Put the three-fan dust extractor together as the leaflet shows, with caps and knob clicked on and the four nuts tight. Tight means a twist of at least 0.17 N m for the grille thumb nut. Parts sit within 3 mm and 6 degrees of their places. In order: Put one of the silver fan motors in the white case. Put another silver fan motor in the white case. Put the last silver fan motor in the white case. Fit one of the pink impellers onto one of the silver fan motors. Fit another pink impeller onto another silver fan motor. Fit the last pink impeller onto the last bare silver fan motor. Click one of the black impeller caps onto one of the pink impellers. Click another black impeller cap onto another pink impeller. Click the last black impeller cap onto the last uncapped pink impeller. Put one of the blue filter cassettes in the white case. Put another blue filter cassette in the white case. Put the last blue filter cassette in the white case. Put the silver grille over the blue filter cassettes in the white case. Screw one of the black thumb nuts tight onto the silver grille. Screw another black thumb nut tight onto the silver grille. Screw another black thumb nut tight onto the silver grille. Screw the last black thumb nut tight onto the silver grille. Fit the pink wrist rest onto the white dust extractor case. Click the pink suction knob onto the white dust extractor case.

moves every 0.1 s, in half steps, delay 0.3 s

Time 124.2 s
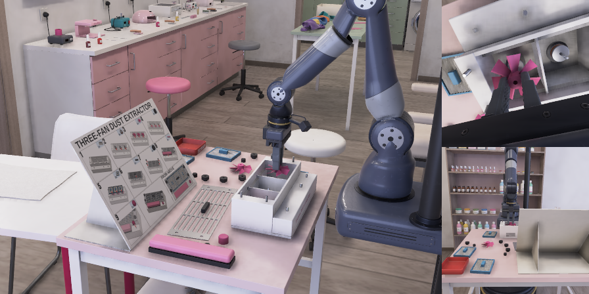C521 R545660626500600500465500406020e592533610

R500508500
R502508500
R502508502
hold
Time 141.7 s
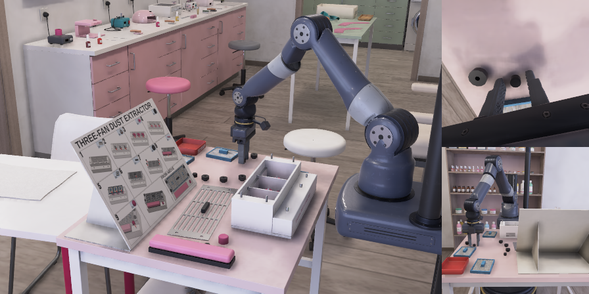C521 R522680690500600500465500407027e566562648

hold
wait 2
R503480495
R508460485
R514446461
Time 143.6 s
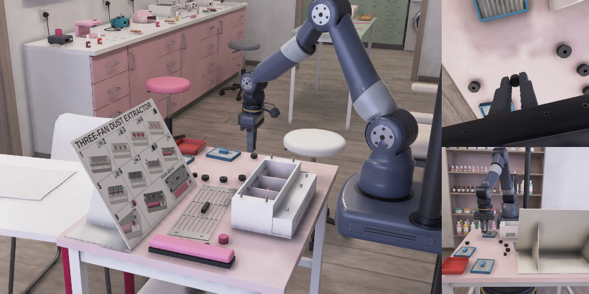C521 R530661669500600500465500406015e578544631

R531460412
R531462412
R533468408
R533480410
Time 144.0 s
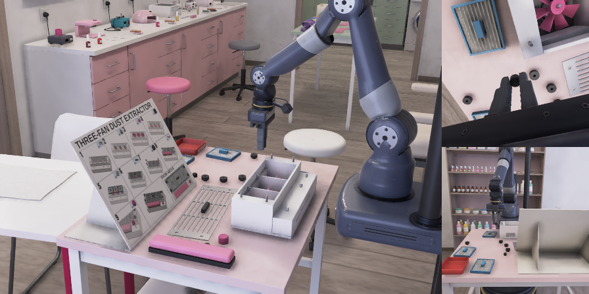C521 R535653652500600500465500407015e586537621

R529500423
R521520440
R513536464
R505542483
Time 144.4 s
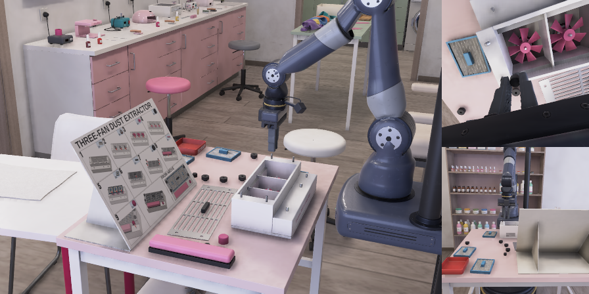C521 R543648631500600501465500407015e600531608

R501528496
hold
hold
hold
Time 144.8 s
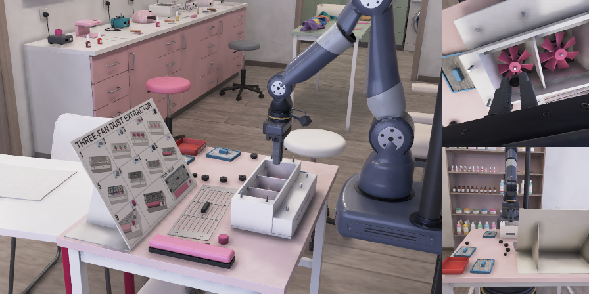C521 R544655626500600500464500407015e596532608

R502500500
R502502500
R500514502
R500528502
R500538502
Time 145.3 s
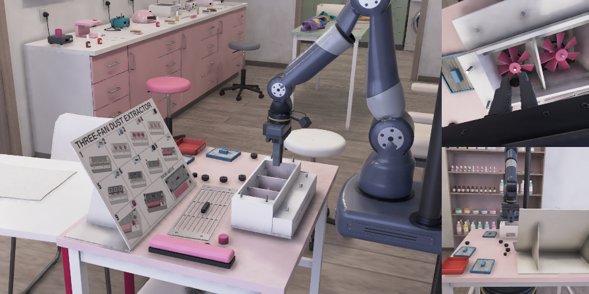C521 R544655626500600500464500407015e596532608

R502536502
R502524502
R502512500
R500508500
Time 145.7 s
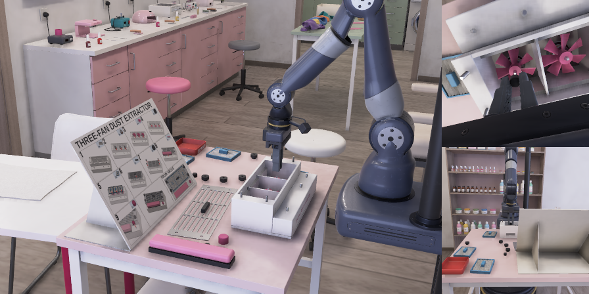C521 R544662626500600500464500407015e589534610

R500508500
R500510500
R502512500
R502510500
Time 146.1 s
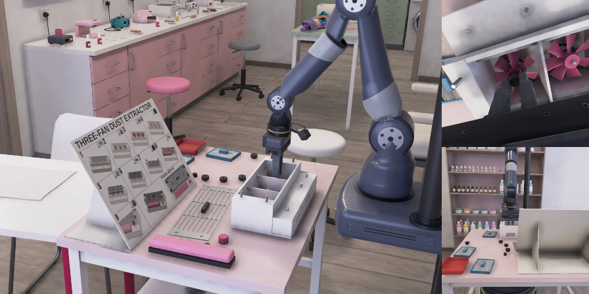C521 R544665626500600500464500407015e587535611

R502508500
hold
hold
R502500500
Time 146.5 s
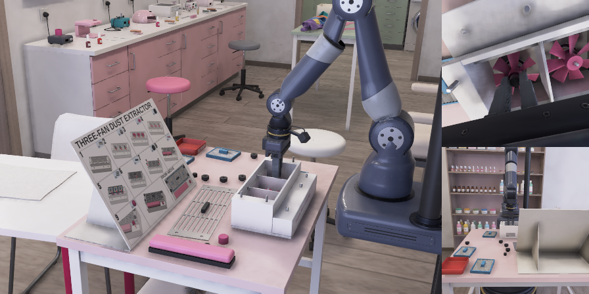C521 R544667626500600500464500407015e586535612

R502494500
hold
R500496502
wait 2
R502502500
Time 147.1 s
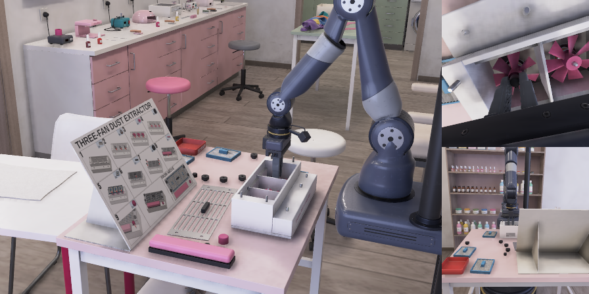C521 R544666626500600500464500407015e586535611

R502506500
R500504500
hold
hold
R500500500500500500514
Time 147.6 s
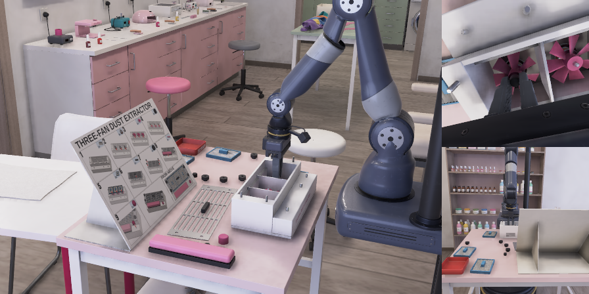C521 R545667626500600500464500407015e586535612

R500500500500500500513
hold
R502500502
hold
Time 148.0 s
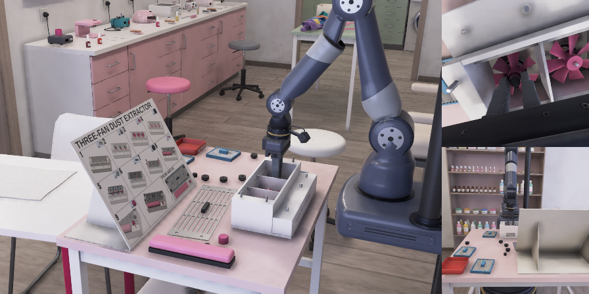C521 R544667626500600500464500407028e586535612

hold
hold
R500480500
R500458500
R494446503
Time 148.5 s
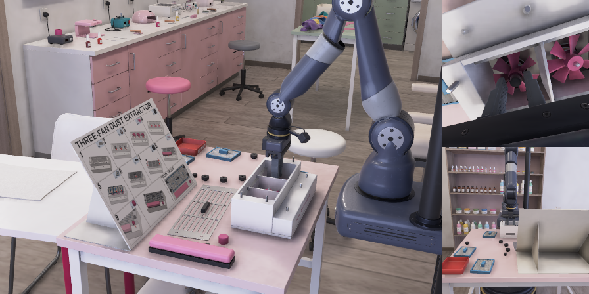C521 R544667626500600500464500407028e586535612

R483446509500498500500
R457462523500494502500
R432482535500492502500
R415500541502488502500
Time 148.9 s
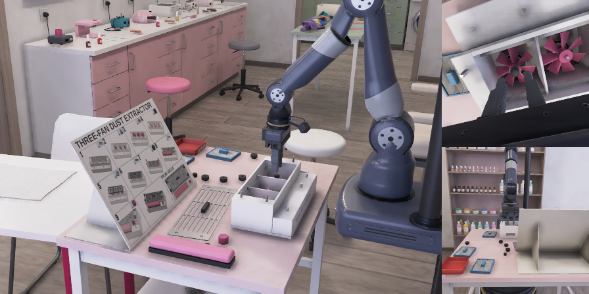C521 R543656627500600500465500406028e594532609

R412512544503484504506
R414520545501482506500
R414524545501480506500
R412526544501480506500
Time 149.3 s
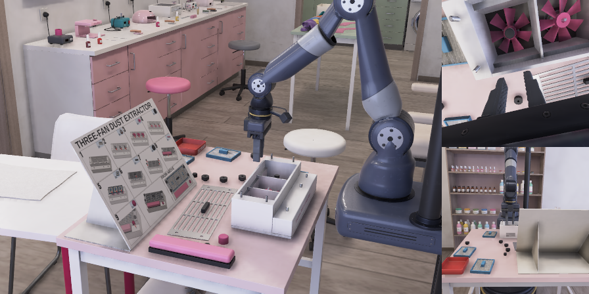C521 R526655635498600501474500403033e583537614

R411526542501480506500
R412526544501480508500
R414526544501482508500
R414528544501484506500
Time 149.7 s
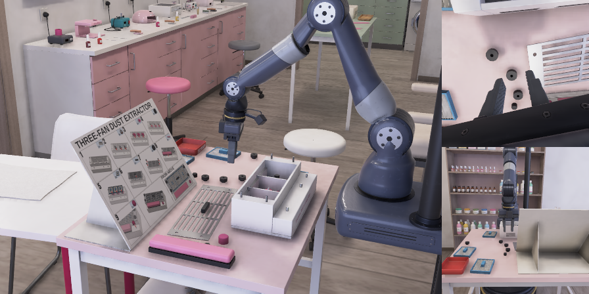C521 R509660644495600500486500401034e572543619

R417530541501486504500
R438530532501490504500
R461528520
R483516509
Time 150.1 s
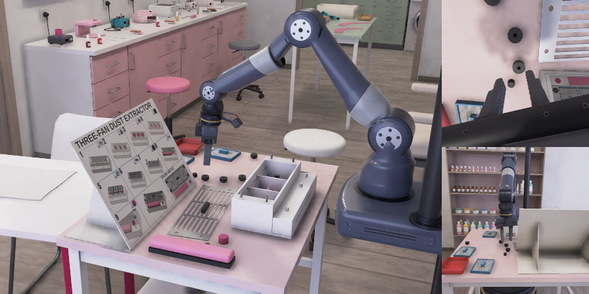C521 R487667654491600500501500400034e556559627

R496504503500498502500
hold
hold
R502514502
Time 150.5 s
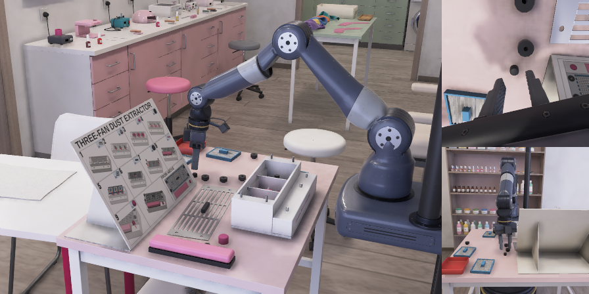C521 R482672657490599499504500400034e551564629

R502530502500502500500
R502538502
R502536500
R502522500
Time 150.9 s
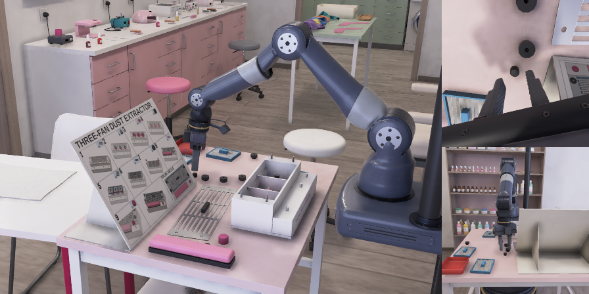C521 R482674657490599500504500400034e551565629

hold
hold
hold
R502498500500500500474
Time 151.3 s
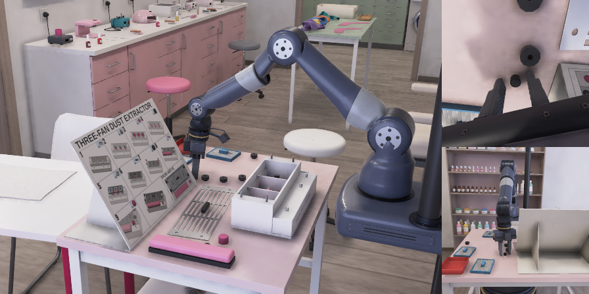C521 R482680657490599500503500400034e549568630

hold
hold
hold
hold
hold
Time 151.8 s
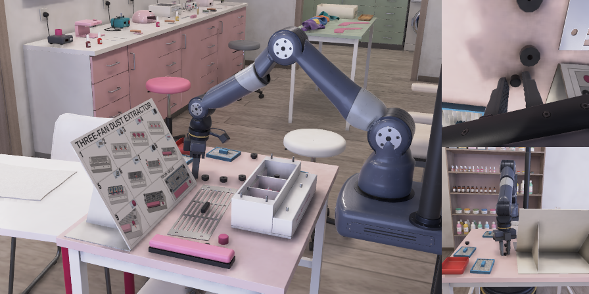C521 R482680657490599500503500400016e549568630

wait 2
R502478500
R506458497
R518444485500502502500
R528444473500504500500
R523464480
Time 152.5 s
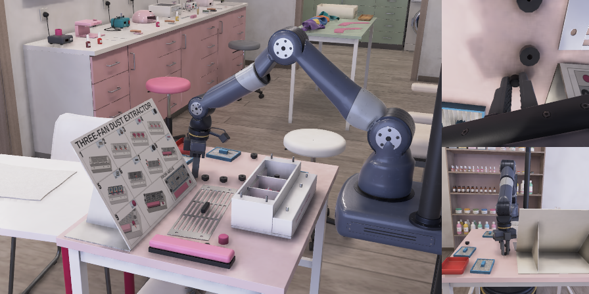C521 R482677657490599500503500400015e550566630

R509488493
hold
hold
R532482473500506500500
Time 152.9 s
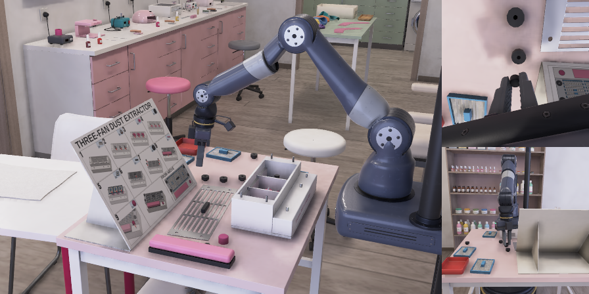C521 R486668653490599500501500400015e555559627

R564466444500512502500
R576462430502514502500
R576470430500516498500
R576474430498518498500
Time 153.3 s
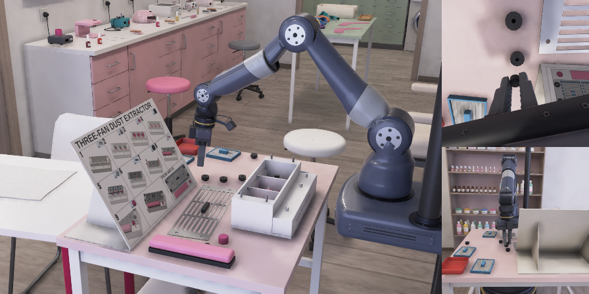C521 R488667651490600500499500400015e557557625

R578474429498518500500
R578474429500518500500
R576474430500518498500
R576476430500518498500
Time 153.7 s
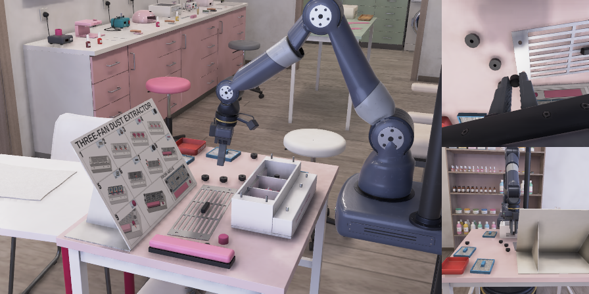C521 R507659634489599502486500401015e574541613

R576478430498516498500
R575484432498514500500
R571492435500512500500
R552508454500508498500
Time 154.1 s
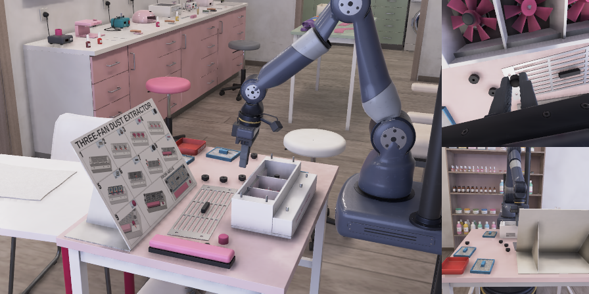C521 R523654618490599504472501404015e589534605

R529522475498504498500
R511518490
hold
hold
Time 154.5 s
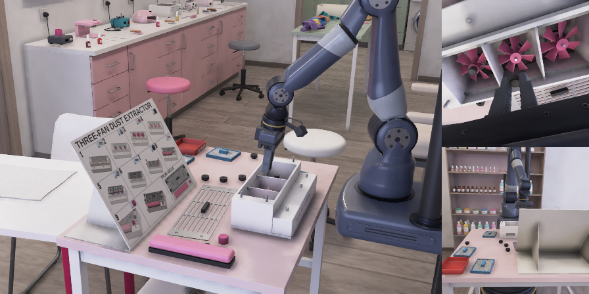C521 R536654606491599504465501406015e596531601

hold
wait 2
R500500502
hold
R500500502
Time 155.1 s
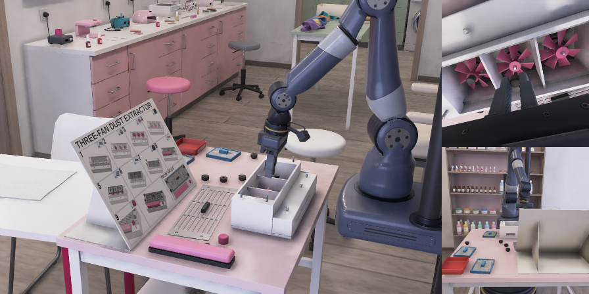C521 R537656605491599504465500406015e596531601

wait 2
R500516502
R500532502
R500538502
R500534500
R500522500
R500510500
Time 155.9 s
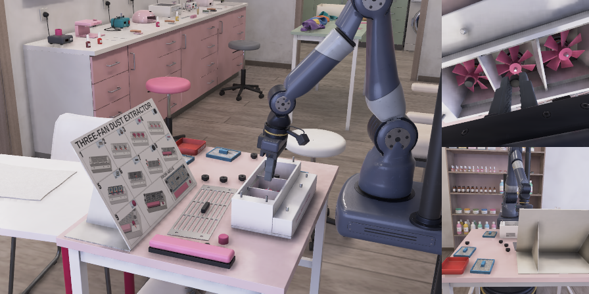C521 R537660606491600504465500406015e590533602

R502506502
R500508502
R500510502
R500512500
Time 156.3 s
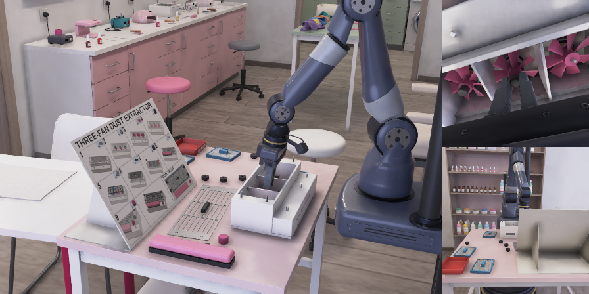C521 R536665606491599504465500406015e587534602

R502510500
R500508502
R500508502
hold
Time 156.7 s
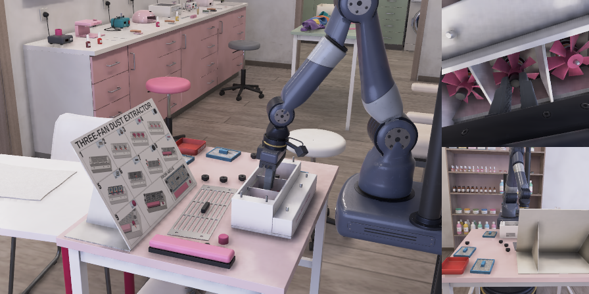C521 R536667605491599504465500406015e585535602

hold
R500502502
R500496502
R500494502
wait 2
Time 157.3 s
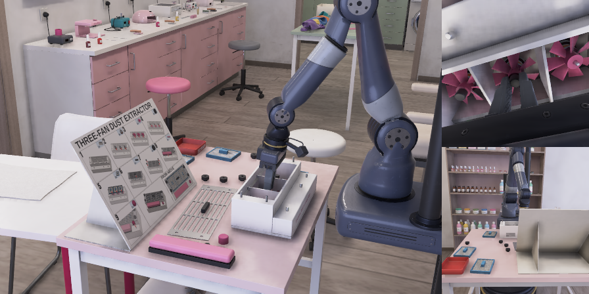C521 R536667606491600503465500406015e585535602

hold
R500502502
R500504502
R500504502
hold
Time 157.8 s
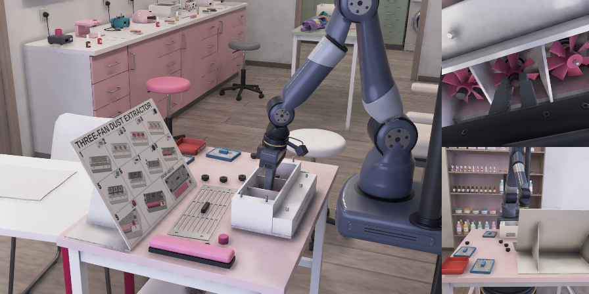C521 R536666606491600503465500406015e585535602

hold
R500502502500500500514
hold
hold
R502500500
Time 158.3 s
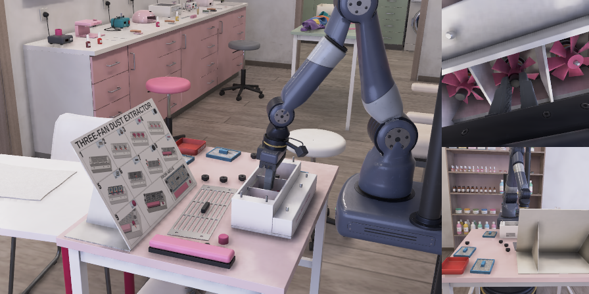C521 R536667606491600503465500406015e585535602

hold
hold
hold
R502480502
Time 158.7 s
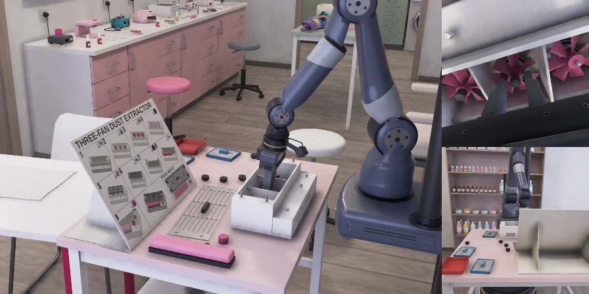C521 R536667606491600504465500406029e584535602

R500460500
R497444494
R489438483500504500500
R472448460500516500500
R454464438500530498500
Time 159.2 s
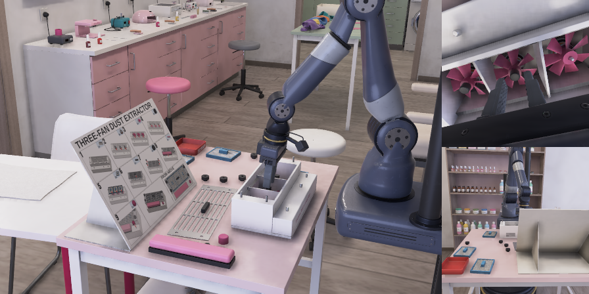C521 R536660605491600503465500406029e592533601

R444478424497544496500
R441488420498550498505
R443496420498554498500
R443500420496560499500
